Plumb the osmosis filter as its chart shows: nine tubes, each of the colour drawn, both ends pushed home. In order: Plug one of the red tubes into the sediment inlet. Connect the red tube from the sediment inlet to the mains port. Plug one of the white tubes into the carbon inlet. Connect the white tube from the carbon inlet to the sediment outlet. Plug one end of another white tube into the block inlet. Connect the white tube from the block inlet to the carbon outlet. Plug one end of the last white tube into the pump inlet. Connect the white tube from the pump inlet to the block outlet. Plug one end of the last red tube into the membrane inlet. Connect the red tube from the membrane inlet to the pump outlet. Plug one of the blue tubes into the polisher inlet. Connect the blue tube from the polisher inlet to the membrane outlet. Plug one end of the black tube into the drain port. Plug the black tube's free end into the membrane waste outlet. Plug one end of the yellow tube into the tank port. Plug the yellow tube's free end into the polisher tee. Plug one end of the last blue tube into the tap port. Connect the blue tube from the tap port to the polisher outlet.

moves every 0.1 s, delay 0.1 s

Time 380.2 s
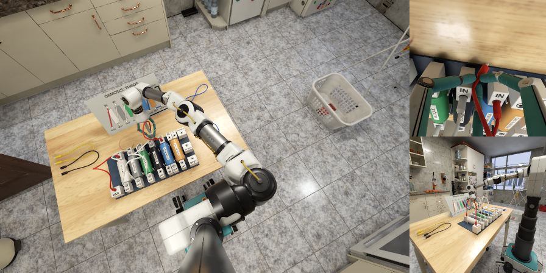C569 R419765351517591462599485507007t500490700i508505700m492505700e483672339

Rt500507499i495498500m506496499
Rt500508499i495498500m502498499
Rt500504499i495497500
Ri494496499
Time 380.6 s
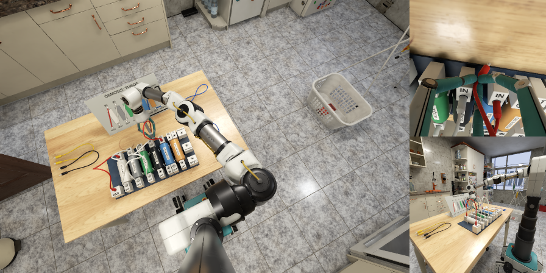C569 R419765351517591462599485507003t500492701i505503700m493506701e483672339

Rt500507497i495496497m506494497
Rt500514495i487492494m515490494
Rt500520492i480488490m522486490
Rt500522491i477486488m524485488
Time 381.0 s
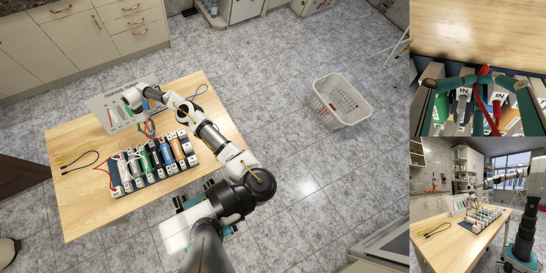C569 R419765351517591462599485507002t500493701i504503700m492506701e483672339

hold
hold
hold
hold
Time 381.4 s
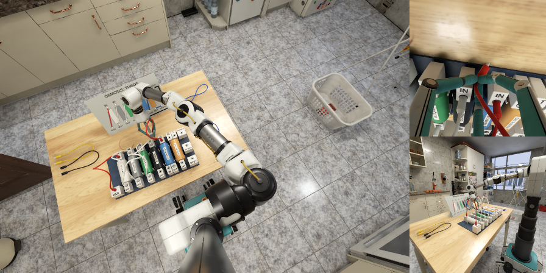C569 R419765351517591462599485507001t500493701i504504700m494506700e483672339

R500499499
hold
hold
hold
